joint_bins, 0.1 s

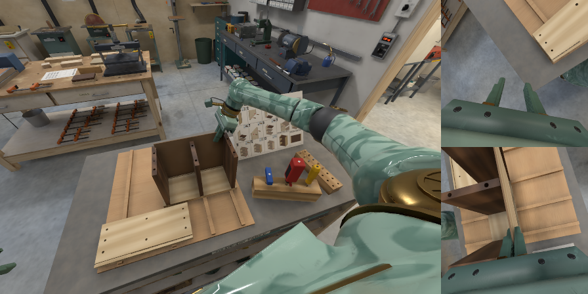R joints 63 45 -63 70 117 -90 -32, 546 -282 1091, 10 41 -91, 97 -24 0, 3. L joints 16 59 -20 119 78 -98 -1, 428 360 1087, 40 0 -92, -84 -41 -36, 40. Torso joints 514. Base. Head -30 45. Camera 93 -41 1554, 61 -35 -71, -50 -87 0

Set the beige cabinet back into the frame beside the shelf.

127 127 128 127 127 129 127 0 128 128 128 128 128 128 128 93 128 128 128 128 128 128
